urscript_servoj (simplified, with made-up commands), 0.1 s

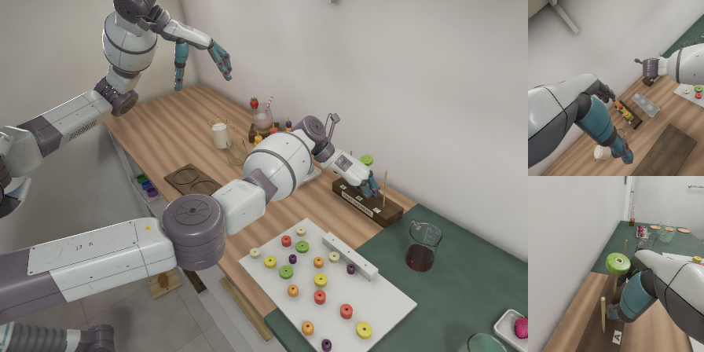R joints 116 1 -87 43 -142 85 -50, 1063 -4 66, 45 11 -88, 24 -97 0, 30, tips 21 23 153, 22 93 155, 9 54 93. L joints 114 50 -38 112 68 -112 45, 689 274 398, 0 0 -100, -100 0 0, 119, tips 21 14 152, 30 -130 154, 6 -130 154. Torso joints 363. Base. Camera 584 -700 756, 19 78 -60, 94 -32 -11
right: servoj([2.0217, 0.0228, -1.5106, 0.7469, -2.4758, 1.4857, -0.8755])
right: rq_move(191)
right: set_thumb([0.021, 0.023, 0.153])
right: set_index([0.022, 0.093, 0.155])
right: set_middle([0.009, 0.054, 0.093])
left: servoj([1.9822, 0.8659, -0.6566, 1.9510, 1.1867, -1.9592, 0.7786])
left: rq_move(0)
left: set_thumb([0.021, 0.014, 0.152])
left: set_index([0.030, -0.130, 0.154])
left: set_middle([0.006, -0.130, 0.154])
set_torso([0.363])
set_base([0.000, 0.000, 0.0000])

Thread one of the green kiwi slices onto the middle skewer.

right: servoj([2.0471, 0.0299, -1.5041, 0.7659, -2.4625, 1.5105, -0.8857])
right: set_thumb([0.021, 0.024, 0.153])
right: set_index([0.021, 0.092, 0.155])
